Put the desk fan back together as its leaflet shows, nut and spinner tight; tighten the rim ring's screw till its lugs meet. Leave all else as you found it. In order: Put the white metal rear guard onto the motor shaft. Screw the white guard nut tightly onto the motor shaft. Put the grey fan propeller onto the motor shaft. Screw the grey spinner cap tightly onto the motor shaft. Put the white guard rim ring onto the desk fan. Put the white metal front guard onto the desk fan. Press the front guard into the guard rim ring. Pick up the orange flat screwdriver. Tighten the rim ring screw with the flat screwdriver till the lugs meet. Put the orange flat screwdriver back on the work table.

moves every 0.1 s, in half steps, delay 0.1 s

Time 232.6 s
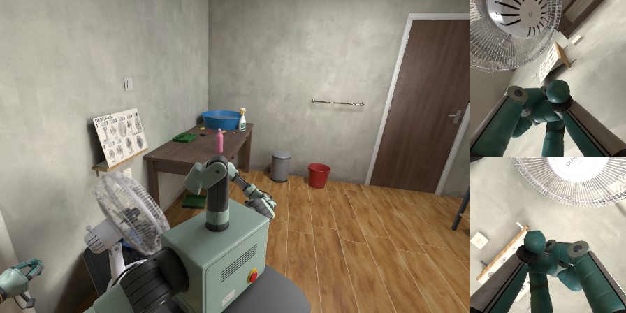C520 R436646541405524481481405474033t500530596i484493624m515479608e545665520 L331675426523504597471596503037t500463595i481506620m516518600e380677335

R460510465498490499500m478522417 L521516525503502499500t500525534m490488425e514532533
R434520445497486496500m479522417 L533528540505504498500t500525533e525552552
R419526435497482496500m480520418 L538536547505504498500t500530535m488487424e528556558
R415526430497482496500m478521417 L540538548505504498500t500528535m489486425
R415524430497482496500m481520419 L542536549507504499500t500524533m489487425
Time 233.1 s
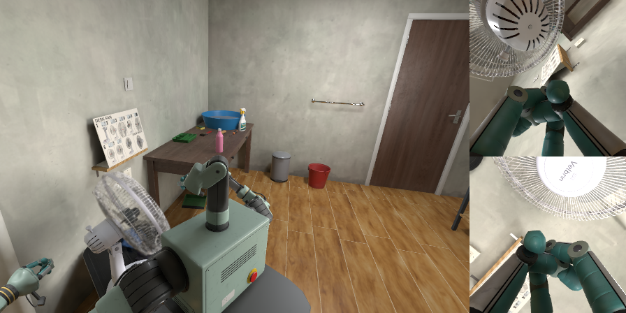C520 R424651531408525471482405474033t500530597i484493624m515479608e534668520 L337681433525501597472596506038t500463596i481506620m516518600e384685343

R416524428497482496500t500477531m478521418 L542538549507506499500t500530536
R415524430497482496500i520508405m480520419 L541536551507506499500t500530535
R430520440497484496500m481519419 L534530543m491488424
R456512463t500477530m479519419 Lt500525534m487487424
Rt500478529m482518420 L511506510m491488424
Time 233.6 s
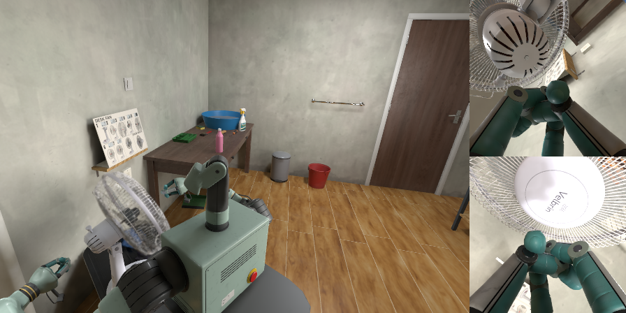C520 R408656518412527460483405473033t500531598i484494624m515479607e519671519 L344688443528497596473596511037t500463596i481506620m515518600e388691350

Rt500477531m480519419 Lt500526533m489486426
Rt500477529m482519420 Lm488486425
Rt500478529m482517420 Lt500527532m490487427
R499498497t500479529i520507405m480518419 L504496502t500527532
R488502485i520508405m483517421 L516492513m490485427
R473508470i520507406m480518420 L531486528t500527532m489486428
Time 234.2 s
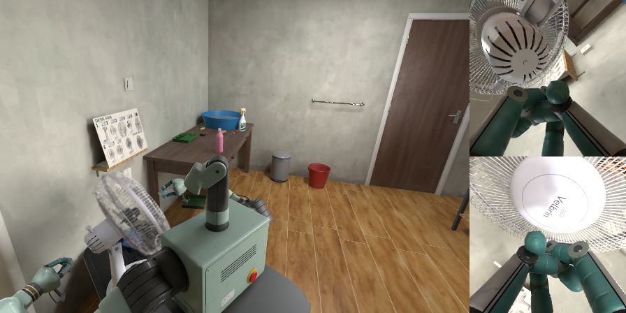C520 R408656517413527460483405473033t500530596i483494624m515480607e518671519 L345688443528497596473596511038t500463594i481506620m516518600e389691351

R461514459t500480529m483517421 L540484539t500528532m488484427
R455516456m481518420 L543482543t500528532m489483428
R456516454t500480529m483517421 L543484543m488484427
R460514456m484516421 L541484542t500527533m491485427
R471508469t500480530m482517420 L530486529t500526534m487484427
